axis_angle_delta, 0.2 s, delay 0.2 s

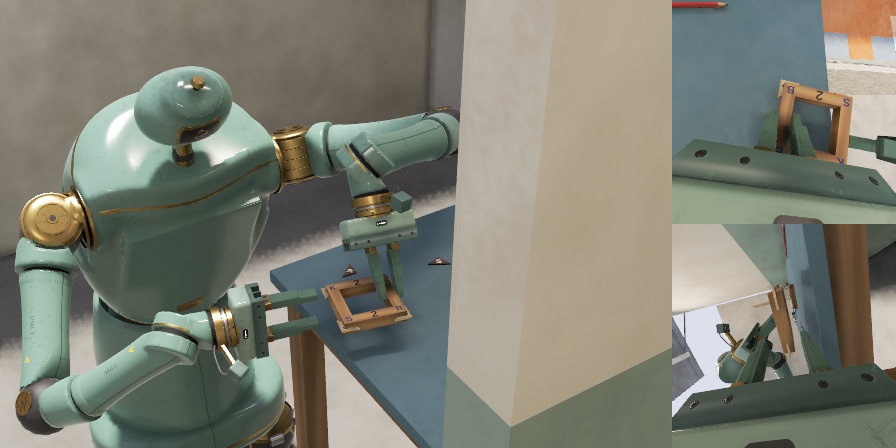R 630 36 871, 22 97 0, -1 0 -100, 44. L 667 161 880, 55 -13 -82, -22 -97 1, 17. Camera 1627 -477 1759, -73 41 -55, 51 86 -3

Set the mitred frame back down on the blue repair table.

right position: -0.5 -1.9 0.0; rotation: 0.05 -0.01 1.00 0.2
left position: 2.9 1.1 0.1; rotation: -0.48 -0.88 0.05 0.1; gripper: 0.9
